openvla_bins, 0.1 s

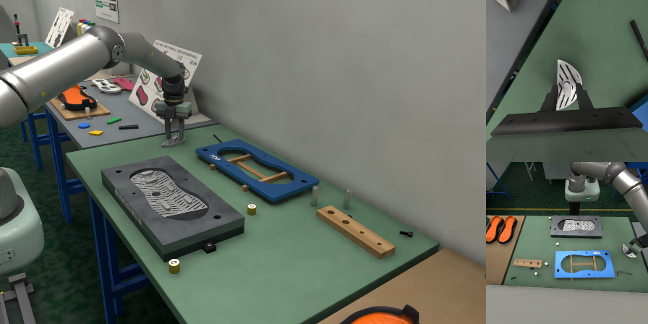R -237 -90 1400, -4 91 42, 98 12 -15, 34. Base. Camera 538, 4 -91 -42

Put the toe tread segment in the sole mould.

128 128 127 128 128 128 1 128 128 128
